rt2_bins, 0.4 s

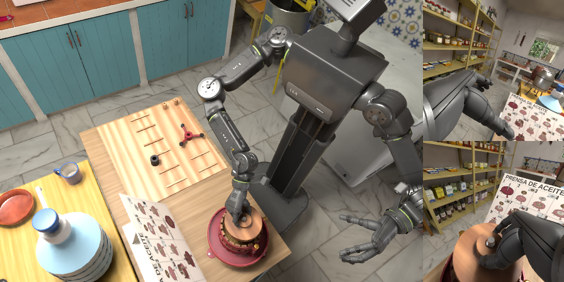R 538 116 1009, -3 53 -85, 100 5 -1, 29, tips 12 10 104, 12 65 105, 5 38 52, -9 36 47, -18 35 42. L 486 345 1277, 49 -73 -49, -86 -49 -12, 81, tips 13 10 103, 18 -89 104, 3 -89 105, -11 -90 102, -24 -88 86. Base. Camera 907 260 1960, -44 -39 -81, -73 68 6

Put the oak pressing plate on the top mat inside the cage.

0 128 128 123 128 128 128 213 128 128 128 128 128 128 128 128 128 128 128 128 128 128 128 128 128 128 128 128 128 0 128 128 128 128 128 128 128 128 128 128 128 128 128 128 128 128 128 128
